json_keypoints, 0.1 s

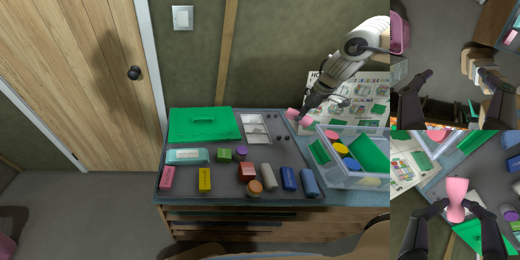R 426 -563 188, 23 -16 -96, -49 83 -26, 22, tips 0 -19 146, 0 19 147. L 368 351 384, 0 0 -100, 0 -100 0, 91, tips 0 54 146, 0 -53 147. Base. Head -18 46. Camera 95 -23 600, 66 -22 -72, -31 -95 0
{"right": {"points": [398.5, -544.1, 303.4, 435.9, -580.8, 193.5, 415.2, -546.0, 182.8], "thumb": [0.0, -19.4, 145.9], "index": [0.0, 19.1, 146.8]}, "left": {"points": [367.6, 351.2, 504.0, 367.5, 295.6, 384.0, 367.5, 406.7, 383.9], "thumb": [0.0, 54.3, 145.9], "index": [0.0, -53.5, 146.8]}, "base": [0.0, 0.0, 0.000], "head": [-0.314, 0.801]}

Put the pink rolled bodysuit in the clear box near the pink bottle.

{"right": {"points": [398.8, -544.9, 302.9, 435.7, -580.5, 192.7, 416.2, -547.7, 182.6], "thumb": [0.0, -17.8, 145.3], "index": [0.0, 17.0, 145.9]}, "left": {"points": [368.4, 350.4, 503.9, 368.1, 294.6, 383.9, 368.2, 406.3, 383.9], "thumb": [0.0, 55.0, 146.4], "index": [0.0, -53.8, 146.7]}, "base": [2.7, -10.6, -0.074]}
